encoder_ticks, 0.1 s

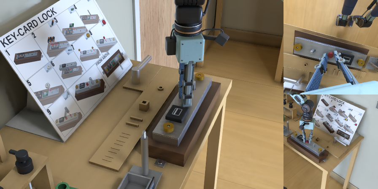R joints -9 44 -57 118 52 47 82, 368 -252 89, 0 0 -100, -31 95 0, 28. Torso joints 368. Base. Camera 282 591 668, 19 -80 -56, -98 -21 -3
1949,2544,1403,3396,2637,2584,2983,28,368,0,0,2048

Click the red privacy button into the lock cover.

1948,2543,1401,3394,2633,2588,2985,34,368,0,0,2048
